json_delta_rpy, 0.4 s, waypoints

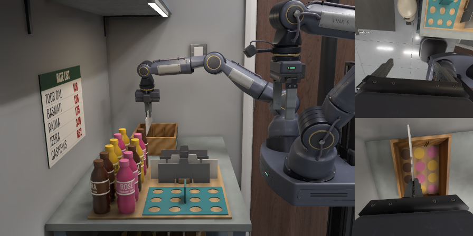R 654 -360 161, 0 -18 -98, -100 -1 0, 2. L 218 382 335, 0 0 -100, 0 -100 0, 110. Base. Camera 438 1218 510, 5 -97 -23, -100 -5 -2

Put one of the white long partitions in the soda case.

{"right": {"position": {"x": -0.1, "y": 2.0, "z": -12.0}, "grip": 0.00}, "left": {"position": {"x": -0.1, "y": 0.0, "z": 0.0}, "rotation": {"roll": 0.0, "pitch": -0.1, "yaw": 0.0}}, "base": {"forward": 0.0, "left": -0.2, "turn_left": 0.0}}
